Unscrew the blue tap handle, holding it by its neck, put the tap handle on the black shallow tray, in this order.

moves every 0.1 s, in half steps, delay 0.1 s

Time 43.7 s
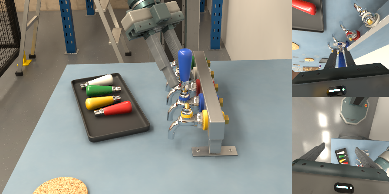C529 R461530530500600500599500489128e388477569 L518590429536577447583500556030e558552520

L506500502498610499500e671548503
L505498504498622499500
L505496504499626502500
L503494505499624502500
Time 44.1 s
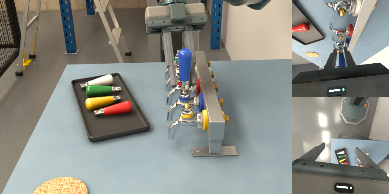C529 R461530529500600500599500489128e388477569 L519591429497577436600499493030e591562521

L503492503499614502500
L503494503499604502500
L504494501500596503500e546454488
L504492498499592504500
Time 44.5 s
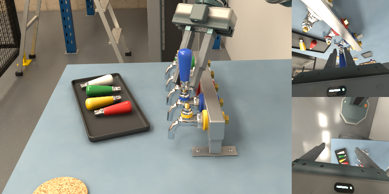C529 R461530529500600500599500489128e388477569 L519591429460578451577499436030e605558521

L504492498499590504500
L504492498497586503500
L502492501499574502500
L499492502499558502477
